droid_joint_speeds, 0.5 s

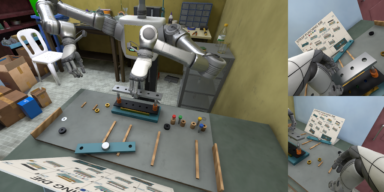R joints 107 86 -103 119 -92 34 -123, 552 -191 152, 0 34 -94, 98 16 6, 31, tips 15 27 134, 26 75 135, 7 74 136, -11 43 71. L joints 66 51 -47 126 54 -101 75, 620 143 150, 0 0 -100, -100 1 0, 34, tips 15 -26 134, 26 -76 135, 8 -76 135, -11 -46 60. Torso joints 619. Base. Camera 1085 298 517, -75 -20 -63, -27 96 2

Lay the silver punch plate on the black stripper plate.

[0.00, 0.00, 0.00, 0.00, 0.00, 0.00, 0.00, 0.70, 0.000, 0.000, 0.000, 0.000, 0.000, 0.000, 0.000, 0.000, 0.000, 0.000, 0.000, 0.000, -0.01, 0.00, -0.08, 0.04, -0.05, 0.03, 0.07, 0.82, 0.000, 0.000, 0.000, 0.000, 0.000, 0.000, 0.000, 0.000, 0.000, 0.000, 0.000, 0.000, 0.001, 0.000, 0.000, 0.000]
